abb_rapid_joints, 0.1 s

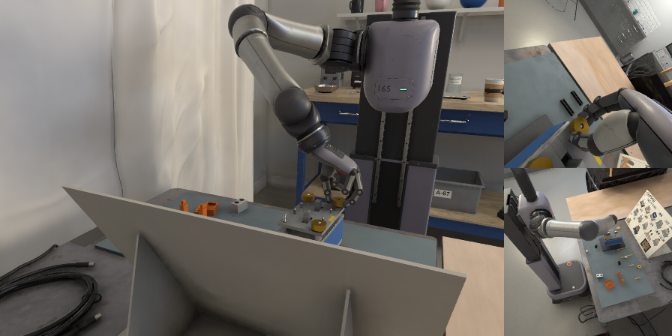R joints 109 39 46 101 143 37 105, 441 -45 871, 1 -1 -100, -13 99 -1, 18, tips 13 25 105, 19 55 106, 6 54 105, -8 36 47. Torso joints 775. Base. Camera 1099 101 1146, -85 -43 -31, -45 89 0
MoveAbsJ [109.2,39.0,45.9,101.4,143.5,36.7,105.2], vmax, fine, tool0;
g_MoveTo 17.5;
Set_thumb [13.5,24.7,104.7];
Set_index [19.1,55.3,105.7];
Set_middle [5.6,54.3,104.9];
Set_ring [-8.4,36.1,46.8];
Set_torso [775.0];
Set_base [0.0,0.0,0.0];

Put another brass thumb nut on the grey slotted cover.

MoveAbsJ [112.6,39.8,41.8,105.7,142.6,28.8,113.8], vmax, fine, tool0;
g_MoveTo 3.8;
Set_thumb [14.0,26.2,104.2];
Set_index [19.1,54.4,105.2];
Set_middle [5.6,53.8,104.5];
Set_ring [-8.3,36.1,46.8];
